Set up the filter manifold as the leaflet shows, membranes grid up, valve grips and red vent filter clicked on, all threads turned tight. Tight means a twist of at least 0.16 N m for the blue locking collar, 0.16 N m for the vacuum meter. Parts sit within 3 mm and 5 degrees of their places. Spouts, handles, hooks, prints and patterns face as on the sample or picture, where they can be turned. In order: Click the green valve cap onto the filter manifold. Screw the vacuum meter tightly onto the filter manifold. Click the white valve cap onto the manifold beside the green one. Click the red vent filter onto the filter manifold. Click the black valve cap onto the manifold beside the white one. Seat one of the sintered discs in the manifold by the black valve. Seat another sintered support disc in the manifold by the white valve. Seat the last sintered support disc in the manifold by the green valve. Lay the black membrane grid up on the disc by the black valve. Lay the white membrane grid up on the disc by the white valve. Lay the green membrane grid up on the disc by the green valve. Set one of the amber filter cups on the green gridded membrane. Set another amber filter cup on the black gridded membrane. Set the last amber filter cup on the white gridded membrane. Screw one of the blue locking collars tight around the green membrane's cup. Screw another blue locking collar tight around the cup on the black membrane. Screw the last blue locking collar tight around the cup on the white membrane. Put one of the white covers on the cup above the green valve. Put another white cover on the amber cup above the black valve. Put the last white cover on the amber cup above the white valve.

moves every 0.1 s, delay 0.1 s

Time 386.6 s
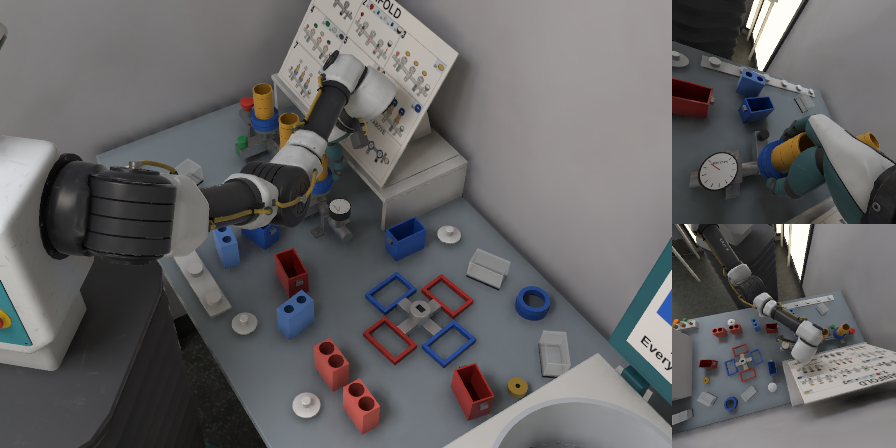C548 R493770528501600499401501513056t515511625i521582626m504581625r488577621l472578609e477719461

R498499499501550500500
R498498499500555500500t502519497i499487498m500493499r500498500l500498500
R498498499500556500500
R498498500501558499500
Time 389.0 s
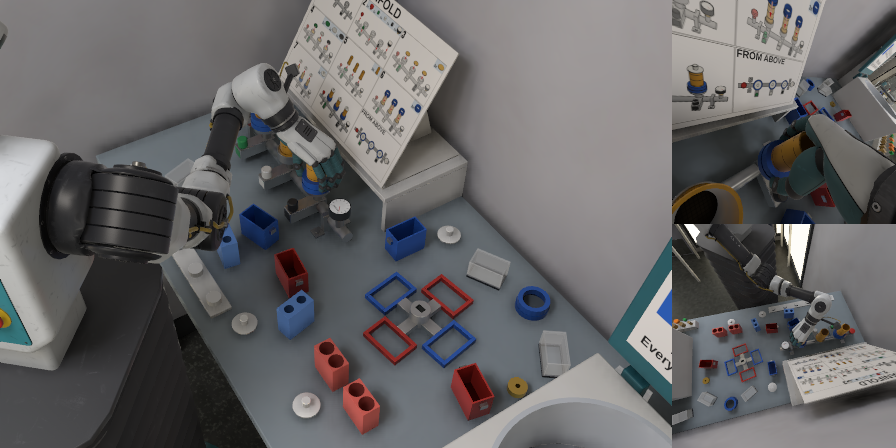C548 R493770528501600500590499456052t511513624i522580625m504580625r488575621l472576609e445729462

R498497498500516500500
R499497498500511500500t510519498
R499498499500498500500
Rt512520497
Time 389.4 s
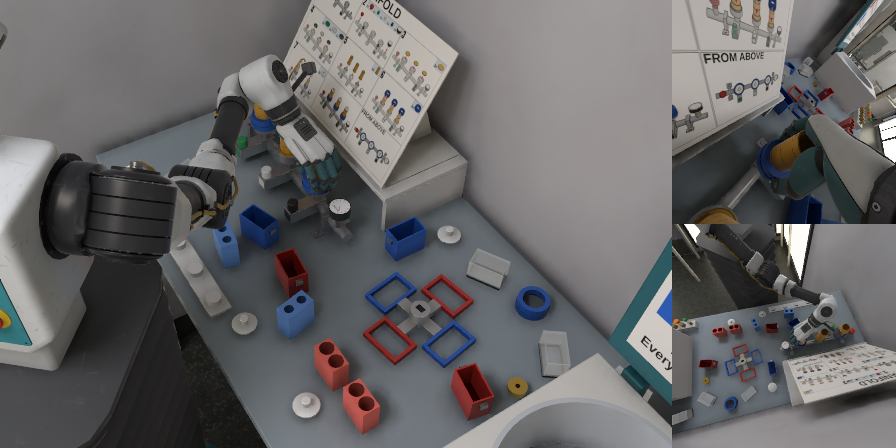C548 R493770527501600500577499436052t509513624i523580625m504579625r488575621l472576609e446723468

hold
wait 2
Rt507513499i498492499m500497499
Rt502503500i500498500m500499500
Rt500498500i500501500m500501500r500502500l500502500
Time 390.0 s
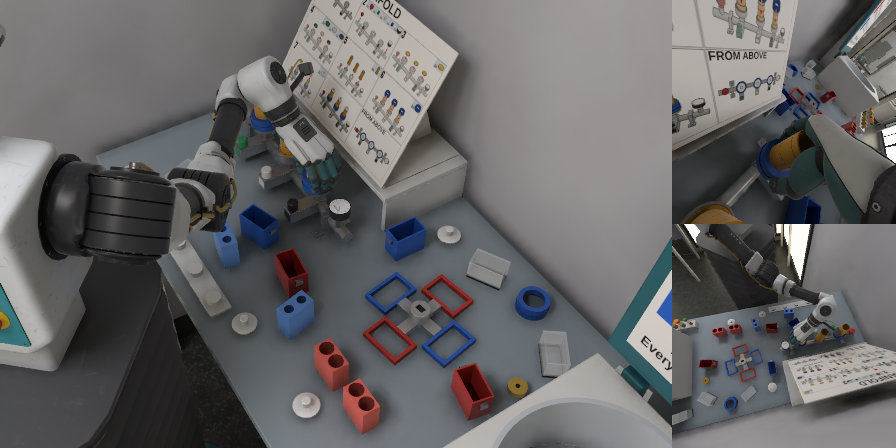C548 R492770527501600499580499440052t512513624i522581625m503579625r488575621l472576609e446725467

Rt500496500i500504500m500504500r500504500l500504500
Rt501493500i500507500m500507500r500510500l500509500
Rt503490500i499510500m501511500r500514500l501512499
Rt503493500i499506500m501508500
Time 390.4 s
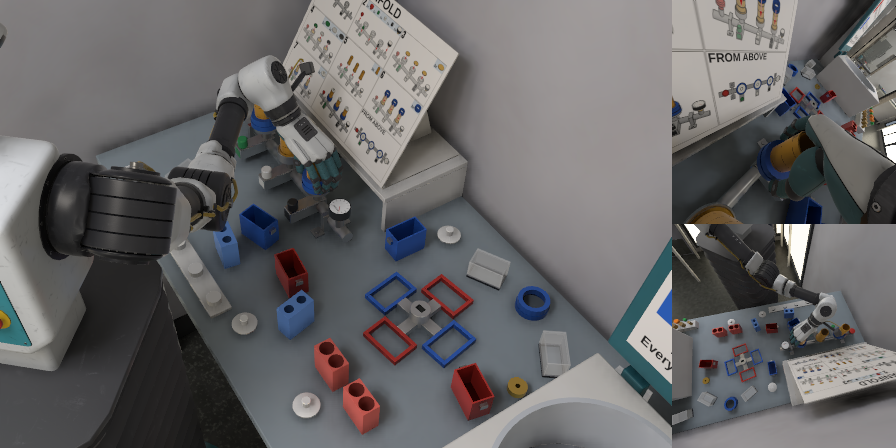C548 R493770528501600500580499440063t511507624i523587625m503585625r488582621l472583610e446724467

Rt503497500i499502500
Rt502501500
R498497499t501501500
R498494499500499500500
R499486499500496500500
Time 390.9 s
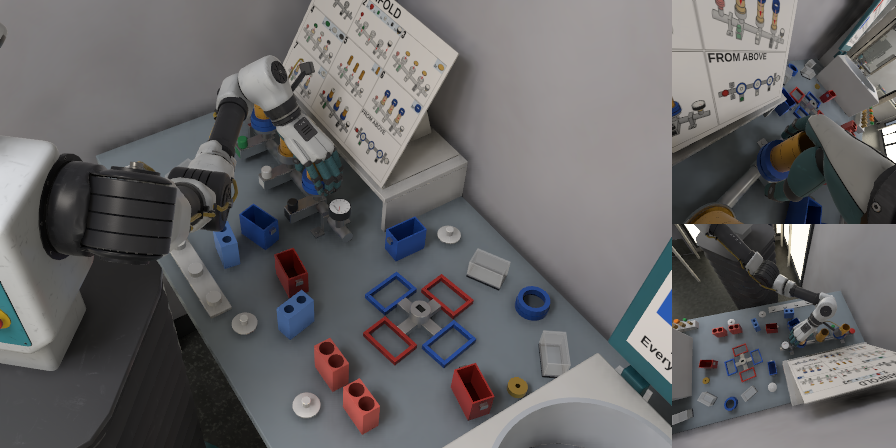C548 R493770528501600500580499440073t515503624i522591625m504591625r488590621l473590608e446724467

R499479499500493500500
R499472499500488500500
R499468499500483500500
R499465498500481500500
